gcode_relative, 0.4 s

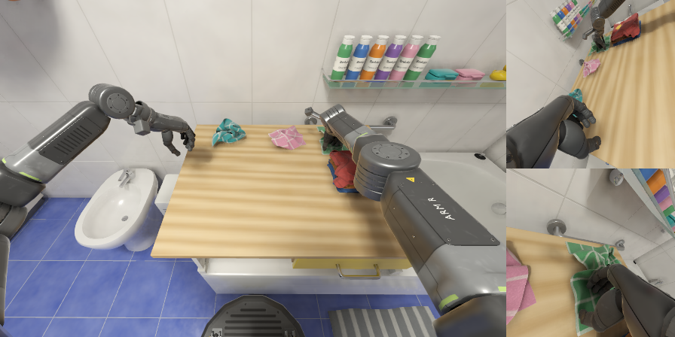R 729 -329 835, 1 -1 -100, 72 -69 2, 40, tips 15 19 124, 21 75 125, 4 74 126, -13 75 121, -28 77 110. L 544 226 973, 0 0 -100, -65 76 0, 24, tips 15 -28 125, 21 -66 125, 4 -66 125, -12 -67 121, -28 -69 109. Base. Head 0 45. Camera 98 1 1374, 67 0 -74, 0 -100 0

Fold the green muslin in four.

T1 G91 G1 X-1.2 Y-0.2 Z-3.0 A0.0 B0.0 C0.0 S40.1
T2 G91 G1 X-0.4 Y0.3 Z0.1 A0.0 B0.0 C0.0 S23.7
